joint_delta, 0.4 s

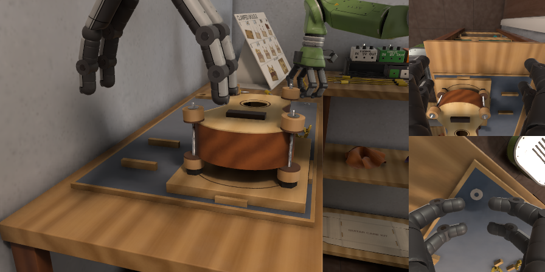R joints 36 -29 49 79 145 119 -23, 357 -363 33, 8 6 -99, -62 79 0, 26, tips 19 -21 131, 18 21 130, -18 21 131, -18 -21 131. L joints 26 -4 70 51 71 -161 -135, 478 396 220, 0 0 -100, 100 0 0, 126, tips 18 71 147, 18 -71 147, -18 -71 147, -18 71 147. Torso joints 782. Base. Camera 324 726 293, 28 -90 -34, -95 -30 0

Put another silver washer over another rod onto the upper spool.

R498501496504499501502501t500499500i500500500m500500500r500500500 L500499513490506494506499t500500500i500500500m500500500r500499500 T495 B500500500
